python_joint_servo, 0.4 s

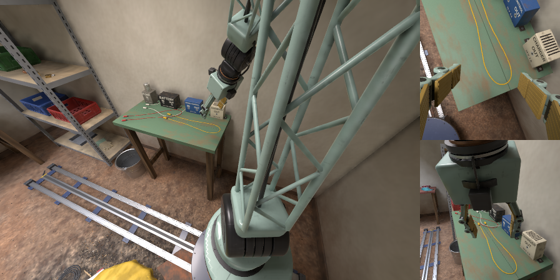R joints 47 5 139 48 17 95, 457 -349 211, 43 -14 -89, -13 -99 9, 111. Torso joints 36. Base. Camera 34 149 628, 47 -53 -70, -75 -66 0
arm.servo_j([0.822, 0.084, 2.432, 0.846, 0.301, 1.654])
arm.gripper.move(0.111)
torso.move(0.036)
base.move(0.000, 0.000, 0.000)

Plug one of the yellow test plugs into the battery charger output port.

arm.servo_j([0.741, 0.127, 2.340, 0.575, 0.332, 1.683])
arm.gripper.move(0.043)
